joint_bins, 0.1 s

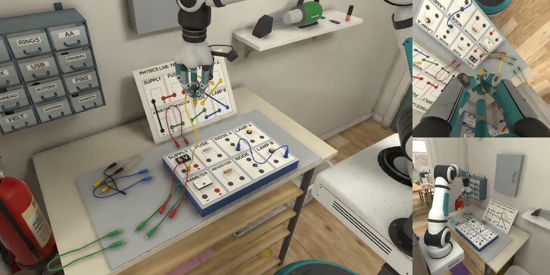R joints -38 22 85 0 72 -42, 509 356 380, 1 1 -100, 16 99 1, 1, tips 0 -10 147, 9 -4 147, 6 6 147, -4 6 147, -8 -3 146. Torso joints 729. Base. Camera -129 710 811, 66 -41 -63, -52 -85 1

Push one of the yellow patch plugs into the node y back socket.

128 128 128 128 128 128 0 128 130 127 126 129 126 127 128 126 128 127 127 129 129 127 128 128 128 128
